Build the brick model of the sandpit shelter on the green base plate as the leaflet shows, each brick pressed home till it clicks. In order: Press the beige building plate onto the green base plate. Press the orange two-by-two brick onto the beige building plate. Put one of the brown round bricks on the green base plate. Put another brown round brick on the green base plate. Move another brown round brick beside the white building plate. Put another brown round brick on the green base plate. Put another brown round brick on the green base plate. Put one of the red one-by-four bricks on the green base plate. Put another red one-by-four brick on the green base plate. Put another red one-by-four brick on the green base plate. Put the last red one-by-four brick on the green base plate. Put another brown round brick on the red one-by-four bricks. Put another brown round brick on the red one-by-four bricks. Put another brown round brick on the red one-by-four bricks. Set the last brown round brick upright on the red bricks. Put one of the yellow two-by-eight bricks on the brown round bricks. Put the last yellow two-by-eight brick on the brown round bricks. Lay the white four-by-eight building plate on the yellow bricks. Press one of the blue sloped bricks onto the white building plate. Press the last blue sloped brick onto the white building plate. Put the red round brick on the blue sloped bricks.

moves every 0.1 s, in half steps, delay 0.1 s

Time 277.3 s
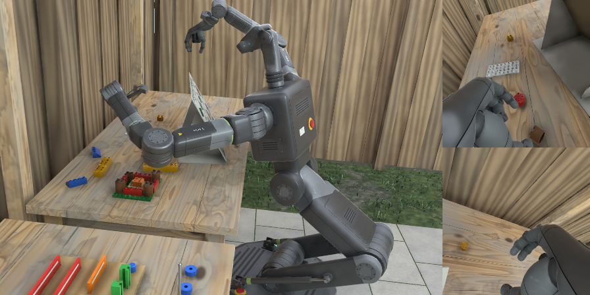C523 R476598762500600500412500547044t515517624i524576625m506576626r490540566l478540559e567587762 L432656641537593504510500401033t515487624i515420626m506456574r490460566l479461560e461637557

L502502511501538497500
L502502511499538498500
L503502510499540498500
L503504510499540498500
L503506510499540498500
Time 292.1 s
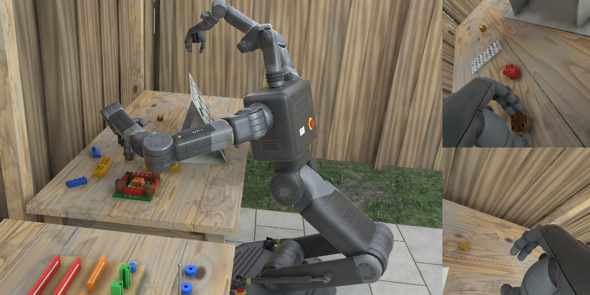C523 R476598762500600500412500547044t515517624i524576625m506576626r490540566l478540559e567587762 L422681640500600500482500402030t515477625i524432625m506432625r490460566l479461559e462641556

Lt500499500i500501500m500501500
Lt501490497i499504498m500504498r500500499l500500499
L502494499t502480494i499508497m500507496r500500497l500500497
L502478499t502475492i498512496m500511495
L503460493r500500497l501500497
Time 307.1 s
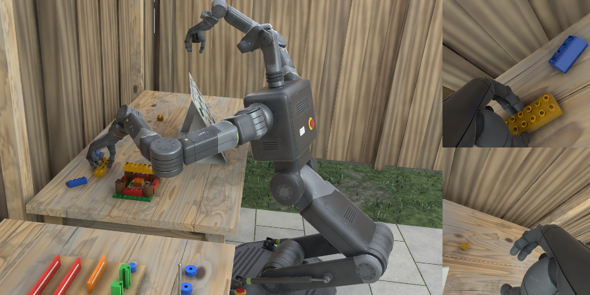C523 R476598762500600500412500547044t515517624i524576625m506576626r490540566l478540559e567587762 L403681614500600500600500498029t515476625i524432625m506432625r490460566l479461560e469639545

L502494499t502480494i499508498m500507497r500499498l500500498
L502476499t503469489i498514496m499512495r500500497
L503454498500502500500t503469488i498516495m499514494r500500497l501500497e497482499
L512430488500512500500t503470489m499515494r500500497
L522422478498524501500m500515494r500500497l501499497
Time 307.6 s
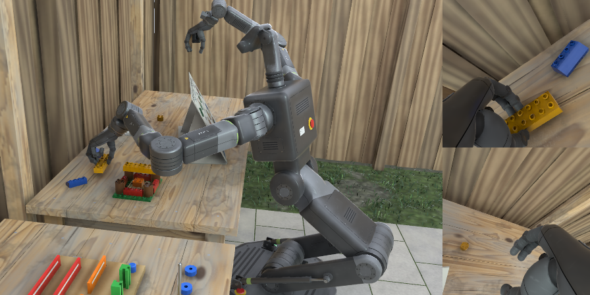C523 R476598762500600500412500547044t515517624i524576625m506576626r490540566l478540559e567587762 L403676613500600500600500497026t515473623i524432625m506432625r490460563l479461557e469638545

L529428467500536500500r500500497
L533440462500540500500r500500497l500500498
L534452459500542500500r500499497l500500498
L535462461500544500500
L535468461500544500500
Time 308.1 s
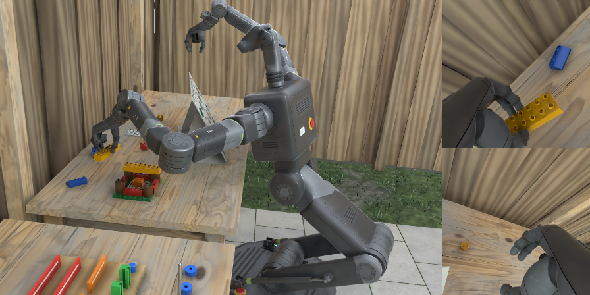C523 R476598762500600500412500547044t515517624i524576625m506576626r490540566l478540559e567587762 L410661605500600500594500467026t515473624i524433625m506433625r490460558l479460553e477631535

L537474460500544500500t502470489r499499498l500499498
L537478460500544500500
L537480460502544499500
L535484461500542500500t503470489r500498499l500499499
L535486461500542500500
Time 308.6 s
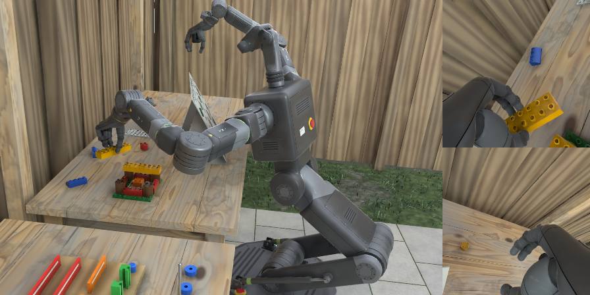C523 R476598762500600500412500547044t515517624i524576625m506576626r490540566l478540559e567587762 L418656595500600500576500435026t515473624i524433625m506432625r490459556l478459551e489626526

L535488461500542500500
L534490459500544500500
L535494461500544500500
L534496459500544500500
L537500460500544500500
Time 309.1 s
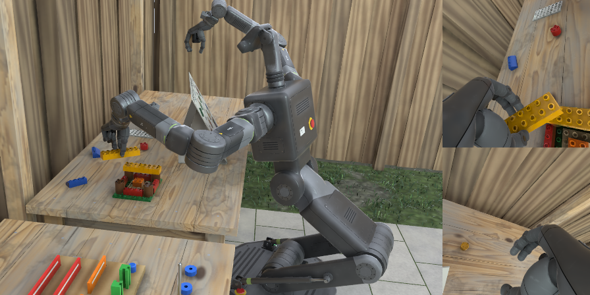C523 R476598762500600500412500547044t515517624i524576625m506576626r490540566l478540559e567587762 L426654586500600500548500413026t515473624i524433625m506432625r490457556l478458551e498622521

L535502461500544500500
L537506460500544500500
L535510461499544498500e511502496
L535516461497542499500e511504496
L534524463498542501500e510502497
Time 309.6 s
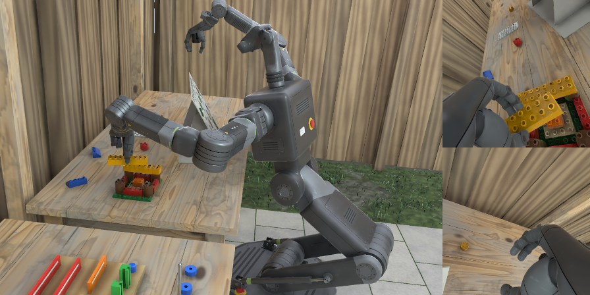C523 R476598762500600500412500547044t515517624i524576625m506576626r490540566l478540559e567587762 L434656576500600500514500401026t515473624i524433625m506432625r490457556l478458551e503621519

L531532466500536500500e511498496
L527540470500530500500e503502498
L517538481500520500500e502500499
L509532492
L504518500
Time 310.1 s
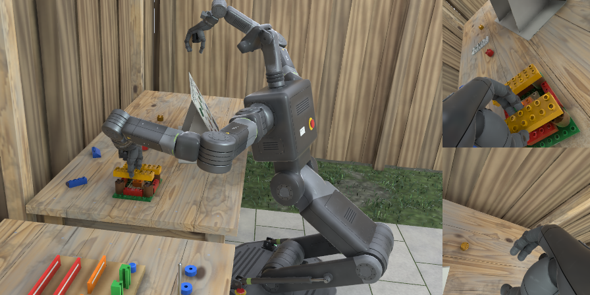C523 R476598761500600500412500547044t515517624i524576625m506576626r490540566l478540559e567587762 L440665569500600501489500401026t515473624i524433625m506432625r490457556l478458551e505621518

hold
hold
L501502497502500499500
L500506496502498496500
L501508497
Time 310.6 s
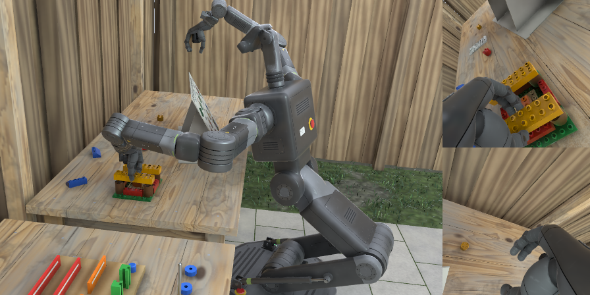C523 R476598762500600500412500547044t515517624i524576625m506576626r490540566l478540559e567587762 L440667568500600501489501401026t515473624i524433625m506432625r490457556l478458551e505621518

L501506502
L501506502
L503508501
L503510501
L503516501
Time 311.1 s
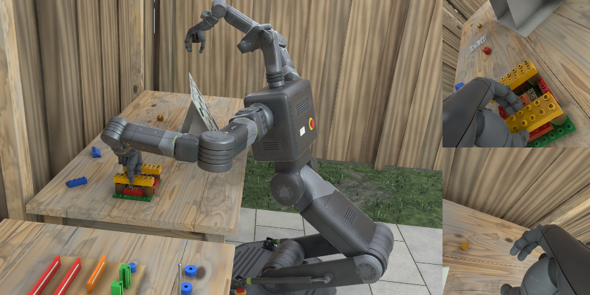C523 R476598762500600500412500547044t515517624i524576625m506576626r490540566l478540559e567587762 L440669568501600502490502401026t514473624i524433625m506433625r490457556l478458551e505621518

L502524499t505470489
L502528499
L502528499t504469489m499514495
hold
hold
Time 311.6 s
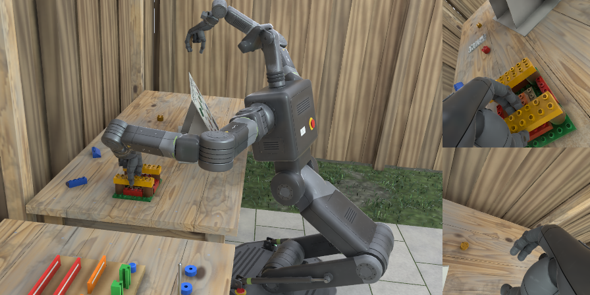C523 R476598762500600500412500547044t515517624i524576625m506576626r490540566l478540559e566587762 L440671568501600502490502401025t515474624i524433624m506433624r490457556l478458551e505621518

hold
L502510499t502484496i499507499m500507498
L502504499t501500500i500501500m500501500
L502502499t500501500i500499500m500499500
L502498499500500500500t500501500i500499500m500499500
L503486498t500501500i500498500m500498500
L504468500t500502500i500498500m500498500
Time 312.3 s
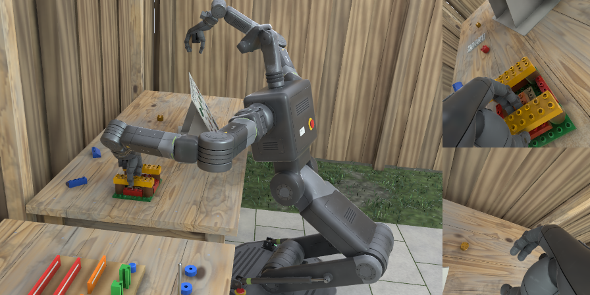C523 R476598762500600500412500547044t515517624i524576625m506576626r490540566l478540559e566587762 L439671568501600502490502401030t515476624i524431625m506431624r490457556l478458551e505621518

L503440501498500501500t500507500i500492500m500493500r500501504l500501503
L503420501497500502500
L503438501497500502500t500504500i500496500m500496501r500502507l501502506
L503470501l501501503
Lr500499503
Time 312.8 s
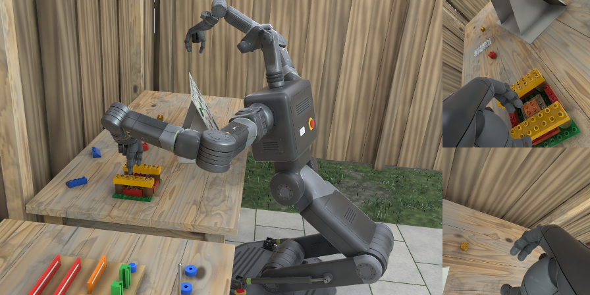C523 R476598762500600500412500547044t515517624i524576625m506576626r490540566l478540559e567587762 L440658568500600500490500401044t515483624i524424625m506424625r490459562l478460556e505621518

Lr500500502l500500502
Lr500500502
Lt500501501i499498501
Lt500507501i498491502m499510495
Lt500517501i495481501m499523480
Lt500523499i494479499m499529462r500501501l501500501
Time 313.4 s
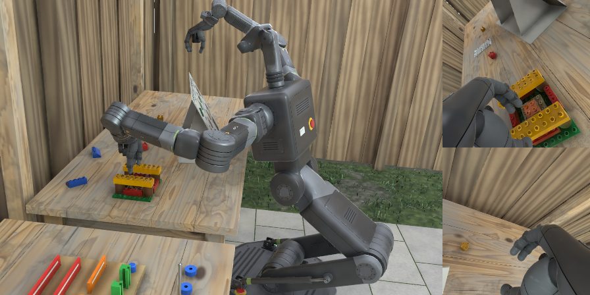C523 R476598762500600500412500547044t515517624i524576625m506576626r490540566l478540559e567587762 L440658568500600500490500401046t515485625i523420626m506427624r490459565l478461558e504621518

Lt500522498i494481497m500520459
Ll500500501
Lm501502491
Lm501500495
hold
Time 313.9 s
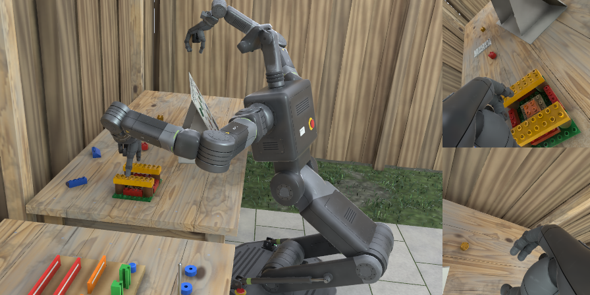C523 R476598762500600500412500547044t515517624i524576625m506576626r490540566l478540559e567587762 L440658568500600500490500401071t515512623i516395624m506457577r490460566l478461559e504621518

L502494511t500490501i499505501
L498488529t500485501i499510501
L495484554t500486499i499512501
L491484580500502500500t500489493i500513494
L488488598t501488486i501513488
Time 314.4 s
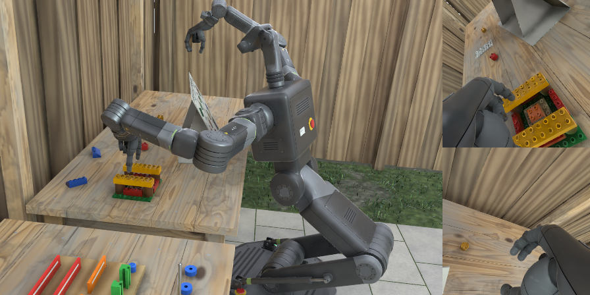C523 R476598761500600500412500547044t515517624i524576625m506576626r490540566l478540559e567587762 L439657573500600500490500401053t515498624i515405625m506456574r490460566l478461559e502621519

L487492612500502500500t501490485i501513484
L486496618501502502500t501491489i501510488
L486498618501502502500t500496497i500500501
L486498618t500491497i500505501m500500498r500500498l501500499
L487500619500502500500t500499499i500502498m500500501r499500500l501500500e422518565
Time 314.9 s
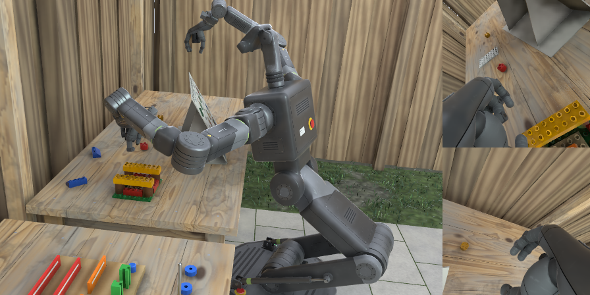C523 R476598762500600500412500547044t515517624i524576625m506576626r490540566l478540559e567587762 L435656599500600500488500401028t516483607i516423610m506456574r490460566l478461559e486627527

L486500618t500499499i500501496m500500501r500500501
L486502618501502502500i500499498r500500501
L486504618501502502500t500499499i501505498
L487506619t501494499i502510497m500500497r500500497l500500498
L486508618t501500500i500501500m500501500r500499500l500500501
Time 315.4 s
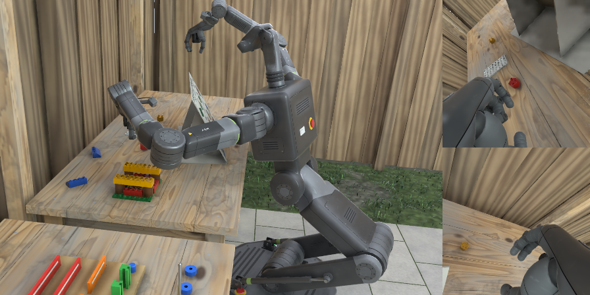C523 R476598762500600500412500547044t515517624i524576625m506576626r490540566l478540559e567586762 L432657627500600500486500401023t516480606i516426608m506456574r490460566l479461559e468632545

L485510616501502502500t500502501i499496501m500500501r500500501l500500501e447504592
L485510616
L486510618501502502500
L486512618500502500500
L488516617
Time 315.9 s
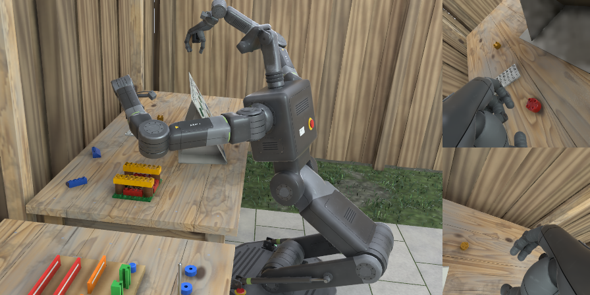C523 R476598762500600500412500547044t515517624i524576625m506576626r490540566l478540559e567587762 L428660656500600500485500401023t516480607i516426607m506456575r490460566l479461560e456633567

L487520615501502502500
L486522613501502502500
L485526611e495498612
L486532610501502502500
L487538600
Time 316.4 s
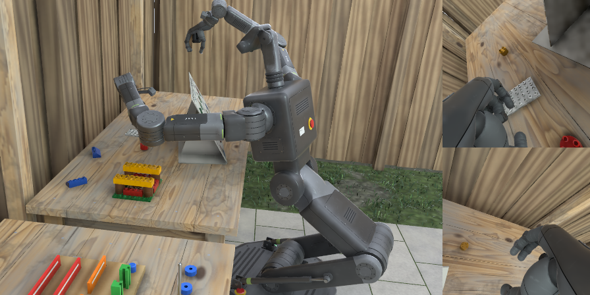C523 R476598762500600500412500547044t515517624i524576625m506576626r490540566l478540559e567587762 L424665684501600499483500401024t516480607i516426607m506456575r490460566l479461560e451634594

L489548590
L490550566
L494548541
L496534516
hold
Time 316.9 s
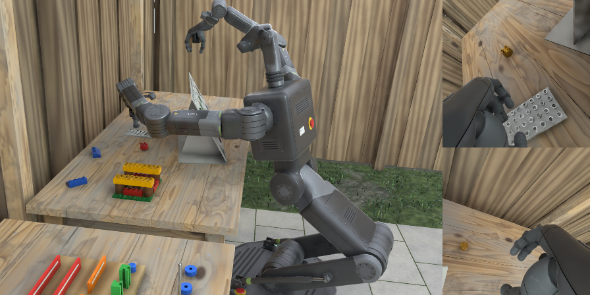C523 R476598762500600500412500547044t515517624i524576625m506576626r490540566l478540559e567587762 L422676704500600499482499402024t516480607i516426607m506456575r490460566l479461560e454637615

hold
L502498496
hold
hold
hold
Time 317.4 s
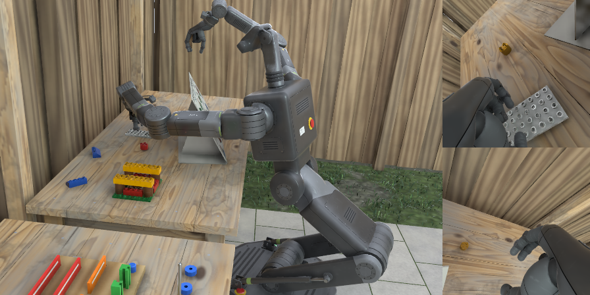C523 R476598762500600500412500547044t515517624i524576625m506576626r490540566l478540559e567587762 L421678705500600500482500402024t516480607i516426607m506456575r490460566l479461560e455638616

hold
hold
L500496496
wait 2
L503498498500502500500
hold
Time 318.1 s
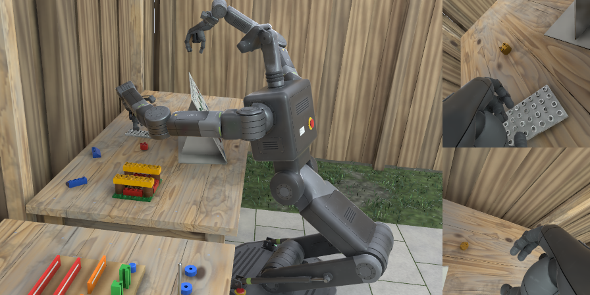C523 R476598762500600500412500547044t515517624i524576625m506576626r490540566l478540559e567587762 L421678705500600500482500402024t516480607i516426607m506456575r490460566l479461560e455638616

L503500498
L502512499
L502526499
L502532499
L502526499
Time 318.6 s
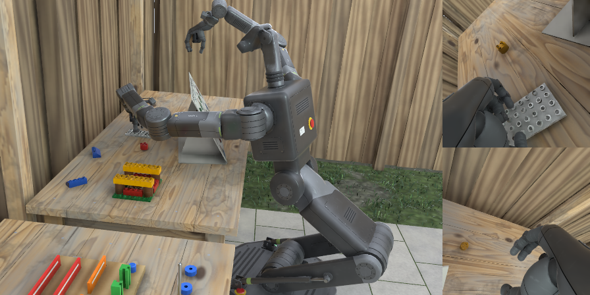C523 R476598762500600500412500547044t515517624i524576625m506576626r490540566l478540559e567587762 L421682705500600500481500402024t516480607i516426607m506456575r490460566l479461560e455639616

L502522499
L502522496
L502516496
hold
Li500500502
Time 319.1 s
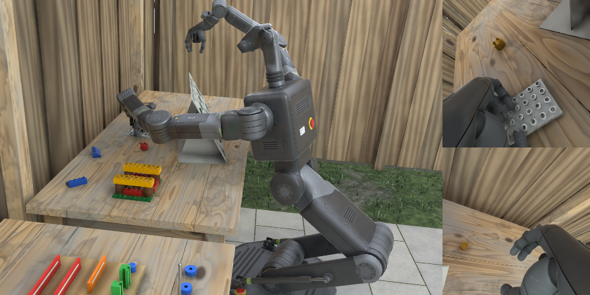C523 R476598762499600500412500547044t515517624i524576625m506576626r490540566l478540559e567586762 L422685705500600501482501402023t516480607i517427606m506456575r490460566l479461560e456642616

hold
hold
Lt501495500i500503502
hold
Lt500497500i500503502
Lt500501500i501504501
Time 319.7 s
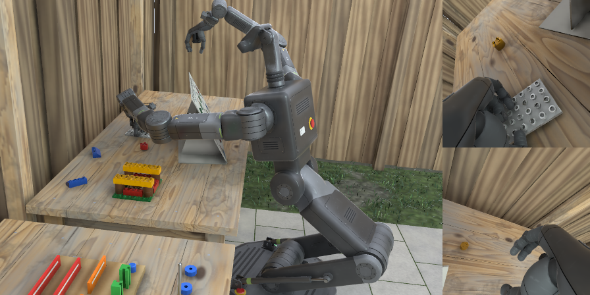C523 R476598762500600500412500547044t515517624i524576625m506576626r490540566l478540559e567587762 L422686705500600501482501402020t517478606i517429607m506456575r490460566l479461560e456642616

hold
Li501505500
hold
Li500502500
Lt500497500m500500499r500500499
Lt500495499i500504499m500500497r500500497l500500498
Lt501493498i501506498l501500497
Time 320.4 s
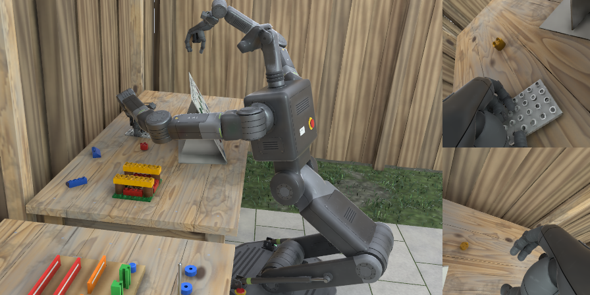C523 R476598762500600500412500547044t515517624i524576625m506576626r490540566l478540559e567587762 L422686705500600501482501402020t516479606i517431607m506456574r490460566l479461560e456642617

Lm500500497r500500497
Li501507498m500500497r500500497l501499497
Lm500500497r500500497
L501504495
L501498495m500500497r500500497l500500498
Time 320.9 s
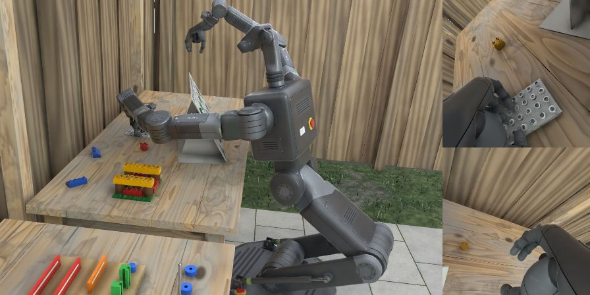C523 R476598762500600500412500547044t515517624i524576625m506576626r490540566l478540559e567587762 L422686705500600501481501402020t516478606i517430607m506456569r490460561l479460555e456642617

L501482495e497484499
L501464495m500500497r500499497l500500498
L502442480500494500500
L510434454500484500500m500500497l500499498
L513434425500472500500
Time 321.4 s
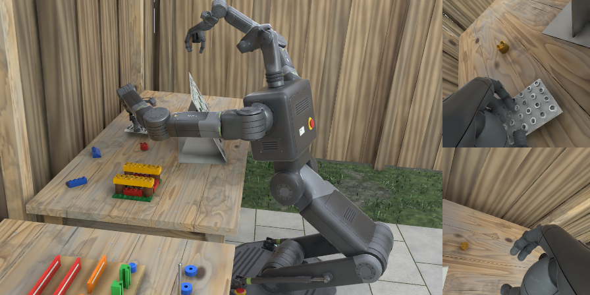C523 R476598762500600500412500547044t515517624i524576625m506576626r490540566l478540559e567587762 L422679703500600500484500401019t517477606i517430608m506456565r490459557l479460552e455639615

L518442401500464500500m500499498r499499499
L520454388500460500500
L522464385500458500500e506482369
L524470388501458497500r500498499l500499500e515482377
L523474389501458497500e522482385
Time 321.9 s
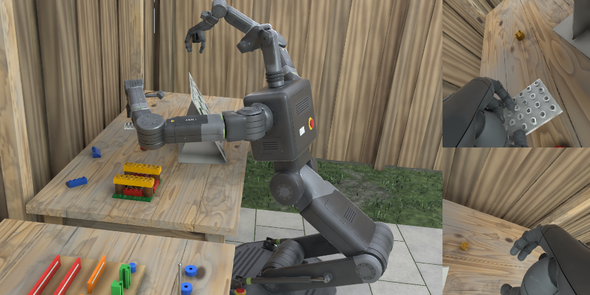C523 R476598762500600500412500547044t515517624i524576625m506576626r490540566l478540559e567587762 L426667679499600500515500401020t517477606i517430608m506455563r490458556l478459551e452635585

L523478386499458498500
L522480387499458498500
L522480387500458500500
L522484387500458500500
L522486385499458498500
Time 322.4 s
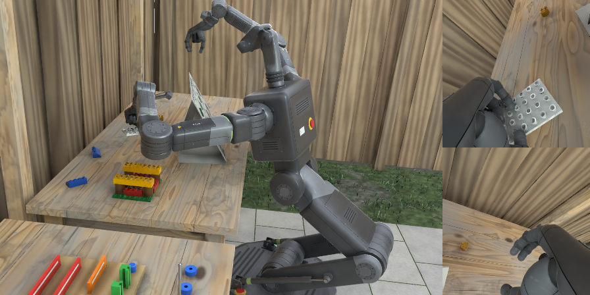C523 R476598762500600500412500547044t515517624i524576625m506576626r490540566l478540559e567587762 L431662652499600501548501412020t517477606i517430608m506455563r490457556l478458551e460631558

L522488387499458498500
L522490387499458498500
L523492389499458498500
L522494387499456498500
L522494387498458501500
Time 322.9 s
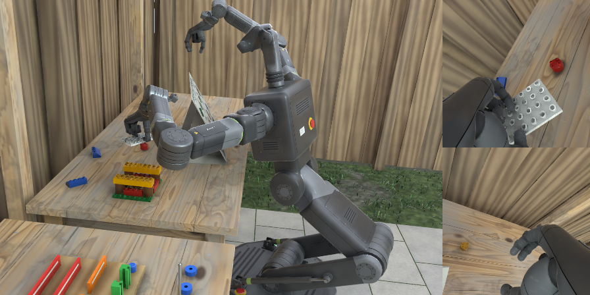C523 R476598762500600500412500547044t515517624i524576625m506576626r490540566l478540559e567587762 L436660624500600501576501435020t517477606i517430608m506455563r490457556l478458551e476628536

L522498387498458501500
L523498389500458500500t499495498
L523502389499458498500
L523506389499458498500e597486459
L519512395499460498500e592490467
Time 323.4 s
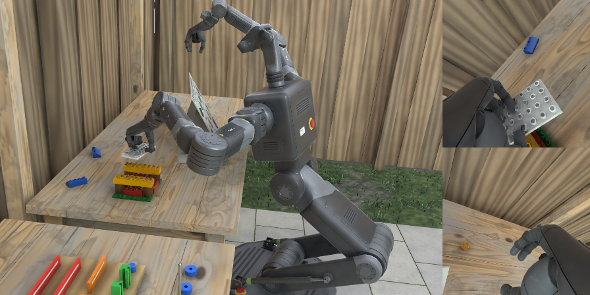C523 R476598762500600500412500547044t515517624i524576625m506576626r490540566l478540559e567587762 L440660597500600500594500466020t516477606i517430608m506455563r490457556l478458551e499624520

L519516410500466500500e584496473
L514520434498476501500
L511520459498484501500
L505516481
L502508492
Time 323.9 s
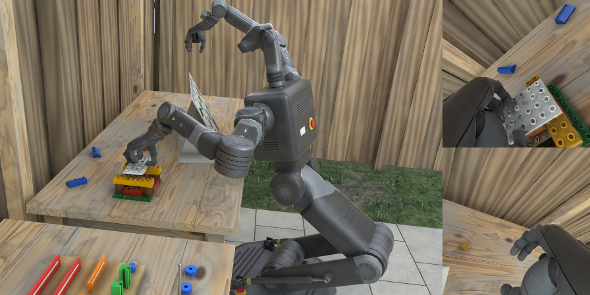C523 R476598762500600500412500547044t515517624i524576625m506576626r490540566l478540559e567587762 L444665580499600500599501488020t516477606i517430608m506455563r490457556l478458551e517622514

hold
hold
hold
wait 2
L502498503
L500498504
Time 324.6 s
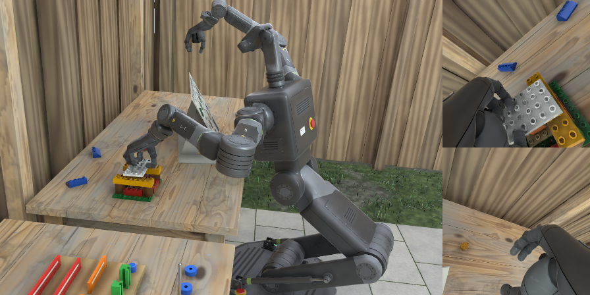C523 R476598762500600500412500547044t515517624i524576625m506576626r490540566l478540559e567587762 L444666579500600500599500488020t516477606i517430608m506455563r490457556l478458551e518622514

hold
hold
hold
L503504501501502502500
L503510501502504503500
L503512501
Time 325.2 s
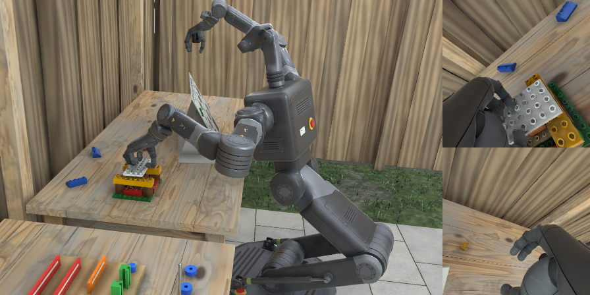C523 R476598762500600500412500547044t515517624i524576625m506576626r490540566l478540559e567587762 L443666580499600500599501488020t516477606i517430608m506455563r490457556l478458551e518621514

L502508499
L502506499
L503508501
L503510501
L503516501
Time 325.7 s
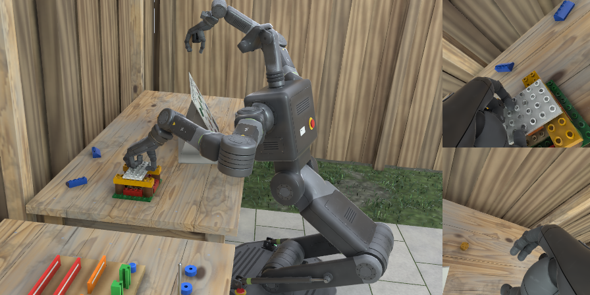C523 R476598762500600500412500547044t515517624i524576625m506576626r490540566l478540559e567587762 L443669579498600501599502486020t516477606i517430608m506455563r490457556l478458551e519621514

L501524502
L503532501
hold
hold
L500530500
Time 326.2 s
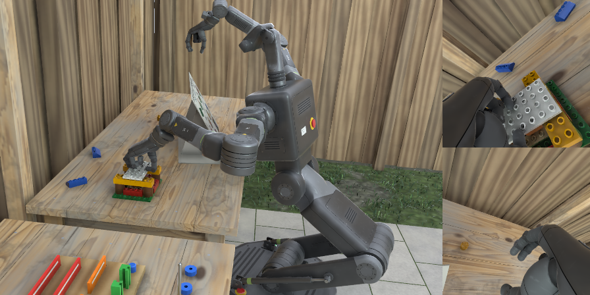C523 R477598762499600500412500547044t515517624i524576625m506576626r490540566l478540559e566587762 L444669579496600501599504487020t516477605i517429606m506455563r490457556l478458551e519621514

hold
hold
L500516500t500498500i500504500
L500502500t500500501i500501500
L499498503t500501500i500499500
L501494502
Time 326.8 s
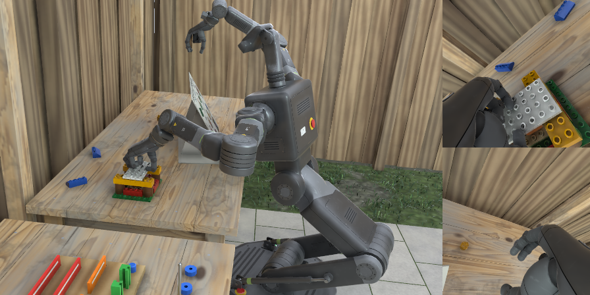C523 R476598762500600500412500547044t515517624i524576625m506576626r490540566l478540559e566587762 L443669579497600501599503487020t516477605i517429606m506455563r490457556l478458551e519621514

L503488501
L503482501
L503484501
Lt500501501i500500501m500501505r500501502l500500502
L502496499t500502501m500502507r500502506l501502505
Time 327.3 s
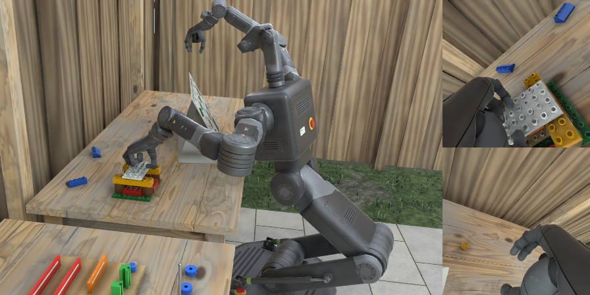C523 R476598762500600500412500547044t515517624i524576625m506576626r490540566l478540559e567587762 L443667580498600501599502486021t516478605i517428606m506455563r490457556l478458551e519621514

Lt500502501i499499501m500502508r500501504l501504504
Lm500500506r500503504l501502505
Lm500499504r500502504l500500503
L501498502t500498501i500503501m500499503r500501505l500500503
L501498509t501495500i501505500
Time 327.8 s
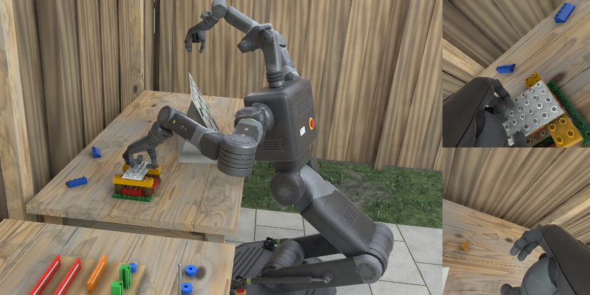C523 R476598762500600500412500547044t515517624i524576625m506576626r490540566l478540559e567587762 L443667580498600501599502486023t516480606i516427607m506456573r490461564l478461558e519621514

L500498519
L501498525t501497500i501505500
L499498526499498498500t500498500i500505500
L499498526i500505500
L499498526t500498500i500505500
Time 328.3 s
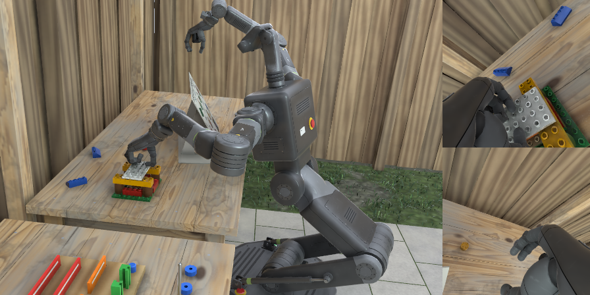C523 R476598762500600500412500547044t515517624i524576625m506576626r490540566l478540559e567587762 L443667584499600500599501487014t517474606i517435608m506456574r490460566l478461559e514621515

L501496525t501497500i501505500
L501496525500500500500t501496500i501505500
L498496524t500496500i500505500
L498500524499498498500t500496500i500505500
L500506516t500496500i501505500
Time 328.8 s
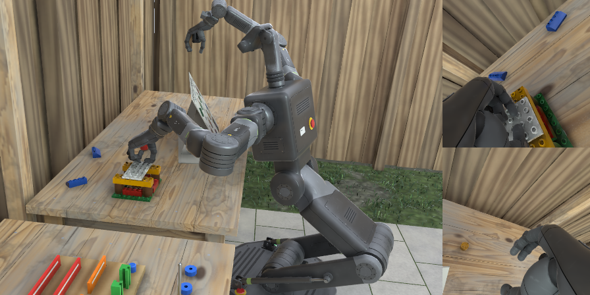C523 R476598762500600500412500547044t515517624i524576625m506576626r490540566l478540559e567587762 L442666590499600500599501487005t517469606i518442608m506456574r490460566l478461559e507622517

L501514506t500496500i501505500
L503518501t500496500i501505500
L504522500t500496500i500503500
L504528500t500497500
L504532500t500497501
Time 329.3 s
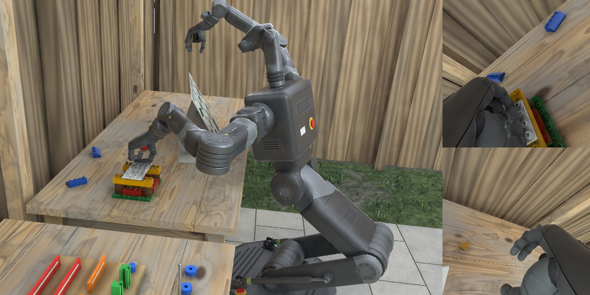C523 R476598762499600500412500547044t515517624i524576625m506576626r490540566l478540559e567586762 L442668592499600500599501488000t517463605i520449606m506456574r490460566l478461559e504623518

L503528498
L505524497
L503514498t501498502
L503500498
L503488498t501497501
